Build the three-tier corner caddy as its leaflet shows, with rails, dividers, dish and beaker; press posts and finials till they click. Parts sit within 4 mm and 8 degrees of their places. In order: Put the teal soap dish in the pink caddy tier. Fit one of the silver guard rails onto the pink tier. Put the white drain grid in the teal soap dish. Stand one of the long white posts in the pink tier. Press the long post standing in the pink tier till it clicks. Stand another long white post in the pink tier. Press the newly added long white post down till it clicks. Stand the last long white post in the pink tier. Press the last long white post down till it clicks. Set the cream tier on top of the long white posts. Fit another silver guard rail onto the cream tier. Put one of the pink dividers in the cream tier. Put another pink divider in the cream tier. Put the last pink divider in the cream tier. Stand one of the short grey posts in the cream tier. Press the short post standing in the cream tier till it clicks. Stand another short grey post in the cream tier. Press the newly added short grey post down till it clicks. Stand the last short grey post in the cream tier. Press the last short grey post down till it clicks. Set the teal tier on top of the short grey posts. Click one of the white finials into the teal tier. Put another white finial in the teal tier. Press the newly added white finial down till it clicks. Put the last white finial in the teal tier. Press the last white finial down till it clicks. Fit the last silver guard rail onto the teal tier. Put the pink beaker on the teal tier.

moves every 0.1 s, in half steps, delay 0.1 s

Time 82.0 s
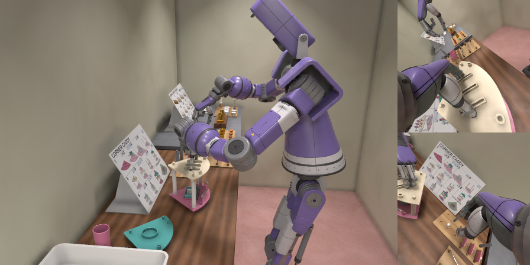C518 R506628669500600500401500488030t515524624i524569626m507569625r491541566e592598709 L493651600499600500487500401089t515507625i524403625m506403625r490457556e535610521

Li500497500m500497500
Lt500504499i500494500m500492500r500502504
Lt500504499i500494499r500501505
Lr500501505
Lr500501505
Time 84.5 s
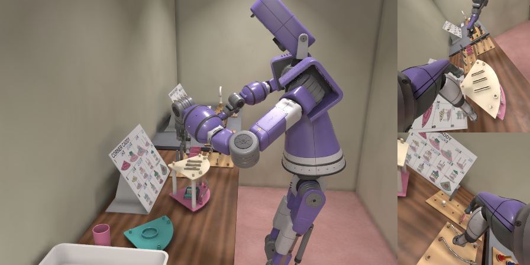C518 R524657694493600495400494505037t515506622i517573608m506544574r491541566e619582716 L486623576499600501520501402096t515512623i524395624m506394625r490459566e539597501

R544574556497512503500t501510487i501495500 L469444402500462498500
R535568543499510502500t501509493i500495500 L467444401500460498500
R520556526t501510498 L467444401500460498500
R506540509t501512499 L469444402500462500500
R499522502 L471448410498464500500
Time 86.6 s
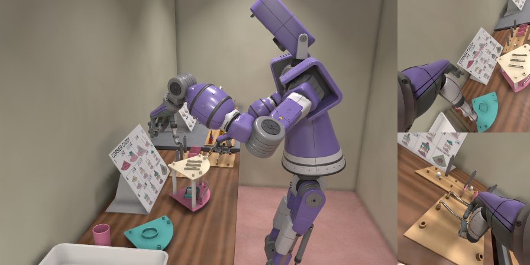C518 R532685706491599493401492513000t518536606i518558608m506543575r490541566e621596710 L472598532499600500573500432096t515512623i524395624m506394625r490459566e547582485

Rt500502500i500495500
Rt500501500i500498500
Rt500500498i500498498m500500499
Rt501502497i501497497m500500497r500500497
R500500500498498500500
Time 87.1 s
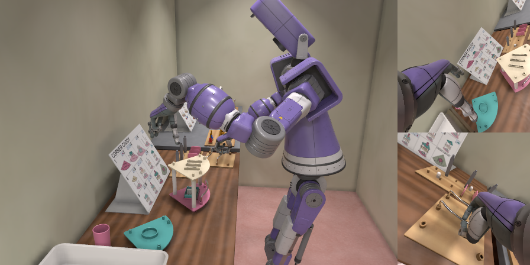C518 R532685706491599493401492513000t517536606i519554608m506543574r490541566e621596710 L472598532499600500573500432096t515512623i524395624m506394625r490459566e547582485

Rt500504499i500497499m500500497
R500500502500500500500i500497499m500500497r500500497
Rm500500497
R500500500m500500497r500500497
R498490500m500500497r500500497 L498500500
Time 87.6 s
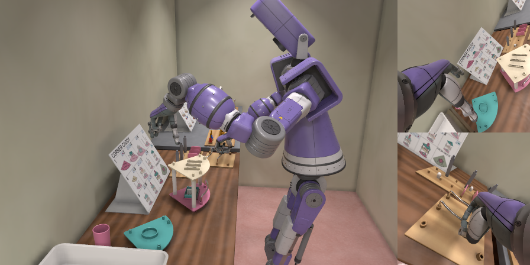C518 R532685706491599492401492512000t518537606i519553608m506544569r490541561e621596710 L472598532499600500573501432096t515512623i524395624m506394625r490459566e547582485

R500478502m500500497
R500460502
R500444500i501496498m500501498r500501499
R500428498
R499418496
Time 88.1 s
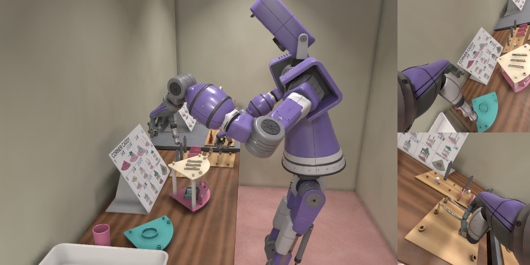C518 R532674706491599492401492512000t517537606i519553608m506544565r490541558e623585714 L472598532499600500573500432096t515512623i524395624m506394625r490459566e547582485

R496416484e511446512
R490416455500500498500
R484420430
R481444418500498498500
R478466415500498498500
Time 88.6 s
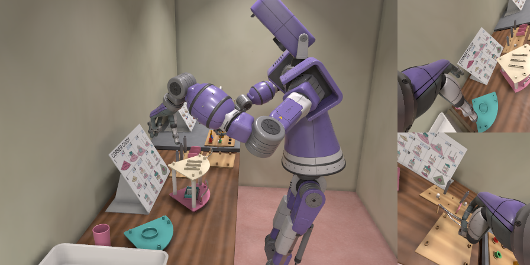C518 R530652695491599492401492512000t517537606i519553608m506545565r490542558e624579715 L472598532499600500573501432096t515512623i524395624m506394625r490459566e547582485

R479476419
R480476423500500498500
R482478424
R480478416498498499500
R476472397
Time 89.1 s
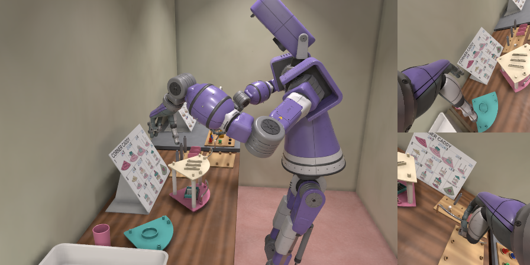C518 R525646675493600493401494512000t517537606i519553608m506545565r490542558e616586715 L471598532499600500573500432096t515512623i524395624m506394625r490459566e547582485

R473466383500498498500
R472466381500498498500
R470466380500498498500
R472466379499498496500
R472466381499498496500
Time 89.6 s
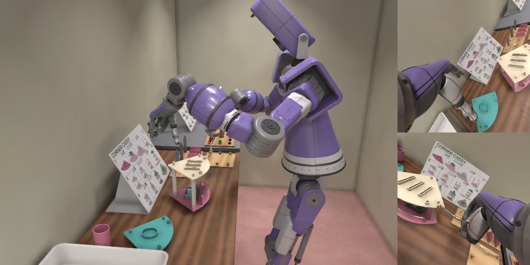C518 R517637640495600491401496510000t517537606i519553608m506545565r490542558e588619692 L472598532499600500573500432096t515512623i524395624m506394625r490459566e547582485

R473468383
R473468383500498498500
R475470385
R478484398500498498500
R481514420e463500437
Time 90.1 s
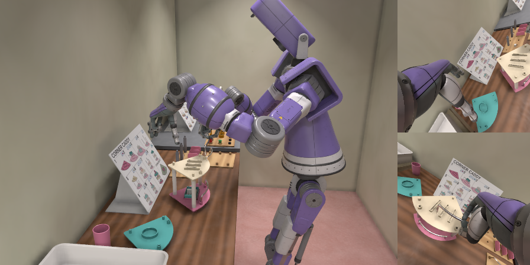C518 R510628608498600491400499509000t517537606i519553608m506545565r490542558e563623664 L471598532499600500573500432096t515512623i524395624m506394625r490459566e547582485

R486538442500500498500e489506461 Le501494496
R494548473e511512487
R501538494
R502522500
hold
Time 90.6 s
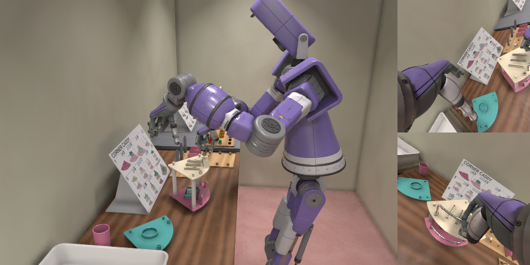C518 R508637598499600491400500509000t517537606i519553608m506545565r490542558e564625659 L472598532499600500573500432096t515512623i524395624m506394625r490459566e548581485

hold
hold
hold
R500504502495504505500
R500508502490510509500
R500508502488512511500
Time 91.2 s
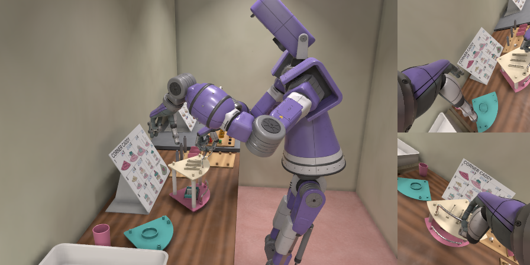C518 R508638598497599490401498510000t517537606i519553608m506545565r490542558e565626660 L471598532499600500573500432096t515512623i524395624m506394625r490459566e548581485

R502508500488512511500
R502510500
R500514500497502503500
R498520500
R500526500
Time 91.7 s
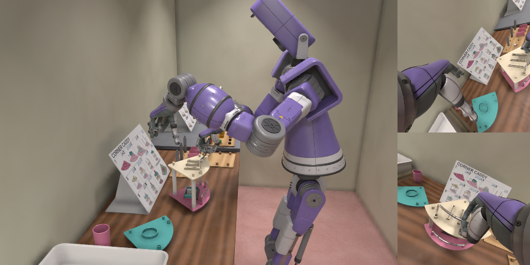C518 R508641598489598482402493518000t517537606i519553608m506545565r490542558e572629662 L471598532499600500573500432096t515512623i524395624m506394625r490459566e548581485

R500524500
R502520500
R502512500t501502499m500500499r499501499
hold
hold
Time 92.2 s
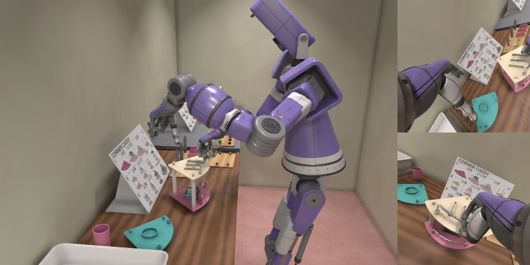C518 R508646598489598482402493518000t517537606i519553608m506545565r490542558e574630662 L472598532499600500573500432096t515512623i524395624m506394625r490459566e548581485

R498500500 L500500500
hold
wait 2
Rt500501500i500498499
R500498500t499500500i500499500
Rt500499500i500501500
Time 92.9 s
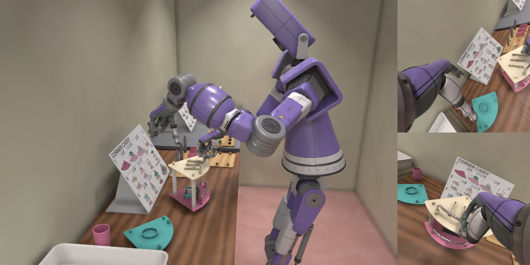C518 R508646598489598482402493518000t518536606i519553608m506545564r489543557e574630662 L472598532499600500573500432096t515512623i524395624m506394625r490459566e548581485

Rt500498500i500502500
Rt501497500i500503499
Rt500495500i499507500m500500502r500499502
Rt500494501i499509500m500499505r500499505
Rt500497500m500500506r501498506
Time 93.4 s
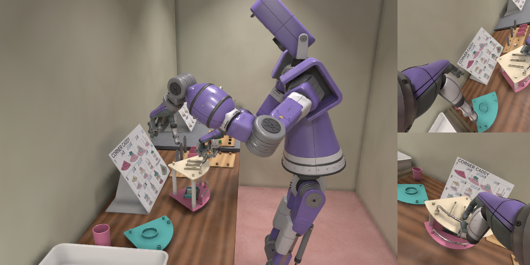C518 R508646598489598482402493518004t518532606i519558608m506544565r489542558e574630662 L472598532499600500573500432096t515512623i524395624m506394625r490459566e548581485

R500498500m500500506r501499506
R500484500t500501500m500500505r500499504
R500468500m500499504r500500503
R500464500e478490495
R500468500r500500501e479490497
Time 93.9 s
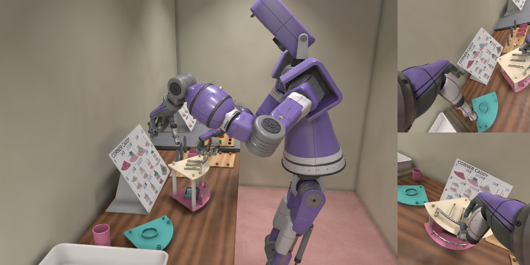C518 R508641598489598482402493518008t518531606i518563608m506543573r490540565e571629662 L472597532499600500573500432096t515512623i524395624m506394625r490459566e548581485

R500480500
hold
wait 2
Rt500499501i499501502m500500501
Rt500493508i499509511m499501512
Rt501481517i498524517m498514534
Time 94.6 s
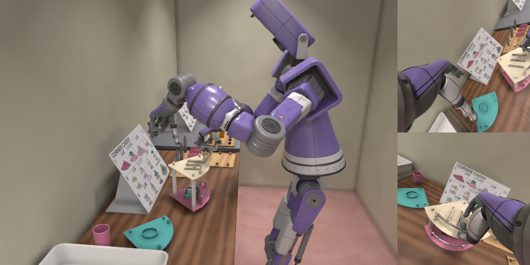C518 R508638598489598482402493518008t518530607i518564609m506543574r490540566e569628661 L472598532499600500573500432096t515512623i524395624m506394625r490459566e548581484

Rt500468517i502535514m498544548
Rt499467509i505531505m499558538
Rt498475501i506518499m500545518
Rt497487498i505507498m502526502
Rm502511500
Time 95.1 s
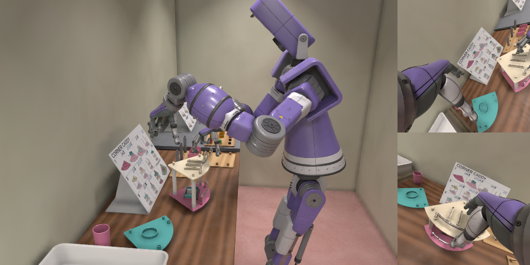C518 R508638598489598482402493518091t517494624i521603625m504595626r490540566e569628661 L472598532499600500573500432096t515512623i524395624m506394625r490459566e548581484

hold
Rm501503500
R499504513502504500500t500505501i500490501m500493499
R496510534501512498500t500511501i500484501m500488499
R494516563499522496500t500512501i500485501m500488500
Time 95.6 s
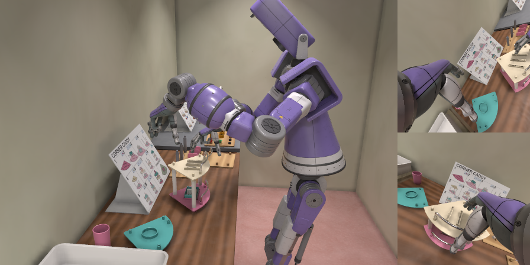C518 R508638599489598483402493519096t515489623i523604624m506605625r490540566e570628662 L472598532499600500573500432096t515512623i524395624m506394625r490459566e548581484

R491524594501532496500t500513500i500487500m500488500
R489530611503536495500t500512500i500487500m500487500e534496550
R489532620503540493500t500512500i500487500m500488500e535492551
R488532624503542493500t500513500i500488500m500488500e534492548
R488534624503542495500t500511500i500488500m500488500e532492542
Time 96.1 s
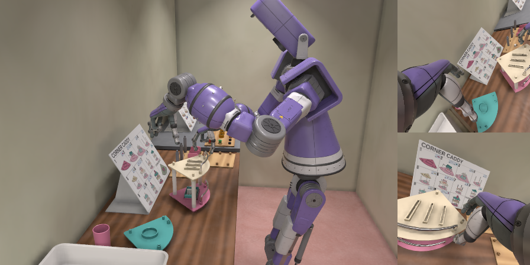C518 R505645625489599487412497547059t515508624i523580625m506584625r490540566e578628673 L472597532499600500573501432096t515512623i524395624m506394625r490459566e548581484

R488534624503542495500t500510500i500488500m500488500e529492536
R488530624503542493500t500509500i500490500m500488500e521490530
R488532624503542493500t500510500i500496500m500490500e517488527
R488532624503540495500t500509500i500498500m500495500e509488522
R488532624503540495500t500504500m500497500e504490518
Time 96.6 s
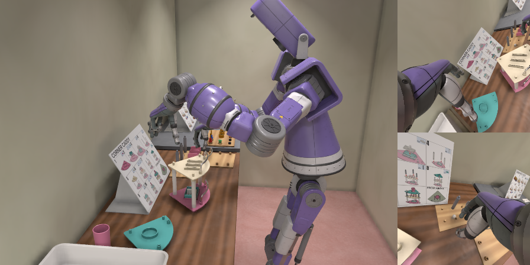C518 R502654659491599492437501578027t515524624i523564625m506567625r490540566e585625682 L472597532499600500573501432096t515512623i524395624m506394625r490459566e548581484

R487532622503542493500i501500500m501500500e495490514
R486532624503542495500t500503499i500497500m500497500r500500499e486486511
R487532622503540495500t500502500i500499500m500499500r500500501
R487530622503540495500t500504499m500498499r500500499
R486532624503542493500t500501500i500501500m500501500r500500501
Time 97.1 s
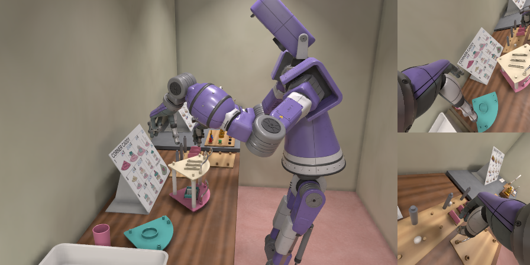C518 R498663694494600496471502596018t515530624i524562625m506563625r490540565e583622686 L472597532499600500573501432096t515512623i524395624m506394625r490459566e548581484

R486532618503540495500
R488530614505538495500
R489524593503530495500
R491516566503522497500
R495508538504514499500
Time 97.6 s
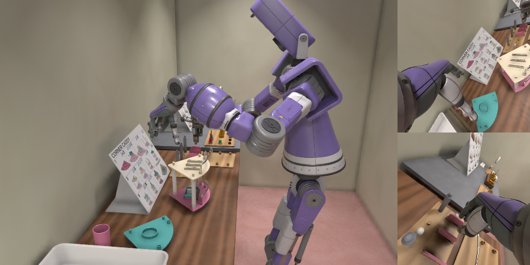C518 R495672727500600499509501600018t515531624i524563625m506564625r490540566e565613684 L472598532499600500573500432096t515512623i524395624m506394625r490459566e548581485

hold
R496500501
R498500499
hold
hold
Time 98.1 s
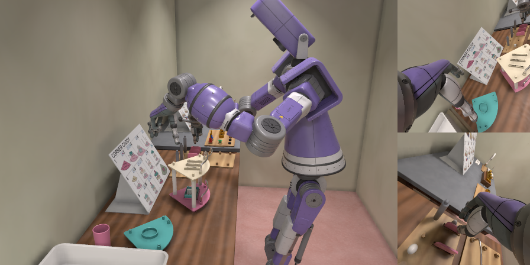C518 R495672730500600500513500599018t515531624i524563625m506564625r490540566e563612684 L472598532499600500573500432096t515512623i524395624m506394625r490459566e548581485

R500526500
R500550500t500501500i500497500m500498500
R498552499t500504500i500495500m500495500
R498542499i500495500
R500524498i500495500m500495500
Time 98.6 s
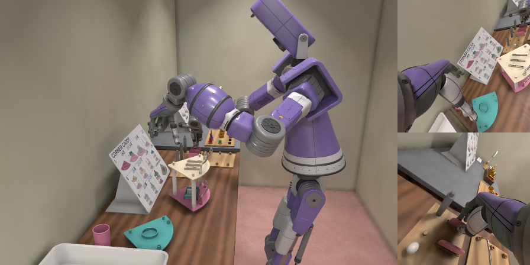C518 R495682731500600500513500599013t515533624i524560625m506561625r490540566e560611681 L472598532499600500573500432096t515512623i524395624m506394625r490459566e548581485

Rt500503500i500495500m500495500
Rt499503500i500495500m500495500
Rt499503500i500494500m500495500
Rt500503500m500495500
Rt500501500i499499500m500499500
